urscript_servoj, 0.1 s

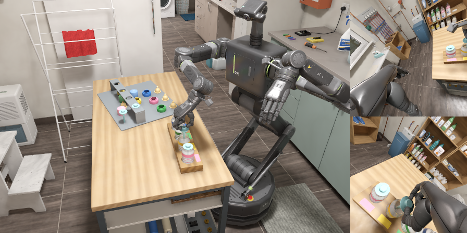R joints 99 -4 -95 71 -119 87 -90, 552 97 150, -2 1 -100, 97 -24 -3, 10, tips 17 29 106, 18 64 108, 6 45 63, -10 43 55, -22 42 51. L joints 96 88 -53 126 84 -99 48, 351 397 316, 0 0 -100, -97 -25 0, 96, tips 15 12 123, 21 -106 124, 4 -106 125, -13 -107 122, -28 -104 102. Torso joints 274. Base. Camera 1201 979 950, -47 -69 -55, -82 57 -2
servoj([1.7209, -0.0639, -1.6528, 1.2426, -2.0746, 1.5100, -1.5623]) # right
rq_move(229) # right
set_thumb([0.017, 0.029, 0.106]) # right
set_index([0.018, 0.064, 0.108]) # right
set_middle([0.006, 0.045, 0.063]) # right
set_ring([-0.010, 0.043, 0.055]) # right
set_little([-0.022, 0.042, 0.051]) # right
servoj([1.6839, 1.5324, -0.9250, 2.1911, 1.4748, -1.7296, 0.8377]) # left
rq_move(0) # left
set_thumb([0.015, 0.012, 0.123]) # left
set_index([0.021, -0.106, 0.124]) # left
set_middle([0.004, -0.106, 0.125]) # left
set_ring([-0.013, -0.107, 0.122]) # left
set_little([-0.028, -0.104, 0.102]) # left
set_torso([0.274])
set_base([0.000, 0.000, 0.0000])

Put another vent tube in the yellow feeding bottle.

servoj([1.6439, -0.0588, -1.6309, 1.2498, -2.1543, 1.5099, -1.5539]) # right
rq_move(255) # right
set_thumb([0.017, 0.033, 0.104]) # right
set_index([0.019, 0.057, 0.105]) # right
servoj([1.6854, 1.5316, -0.9235, 2.1900, 1.4758, -1.7318, 0.8372]) # left
